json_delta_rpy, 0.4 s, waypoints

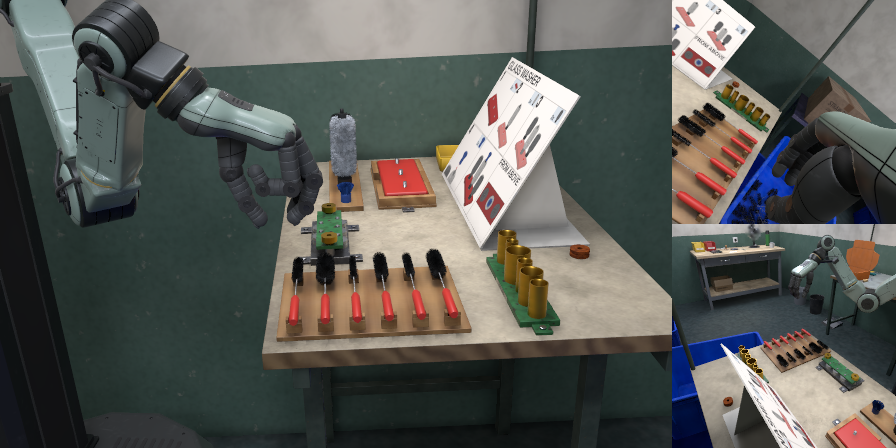R 552 -384 1060, 13 2 -99, 98 12 13, 23, tips 20 34 149, 30 76 150, 8 77 150, -13 49 80. Base. Camera 713 -1136 1349, -11 92 -38, 99 10 -5

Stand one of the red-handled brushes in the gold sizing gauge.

{"arm": {"position": {"x": -0.3, "y": 8.7, "z": -14.7}, "rotation": {"roll": 0.0, "pitch": -0.7, "yaw": 0.0}, "grip": 0.17, "thumb": {"thumb_x": 0.1, "thumb_y": 2.5, "thumb_z": -0.2}, "index": {"index_x": 0.0, "index_y": -1.4, "index_z": 0.0}, "middle": {"middle_x": 0.0, "middle_y": -2.7, "middle_z": 0.0}, "ring": {"ring_x": 0.0, "ring_y": 0.0, "ring_z": -1.0}}, "base": {"forward": 0.2, "left": 0.0, "turn_left": 0.0}}
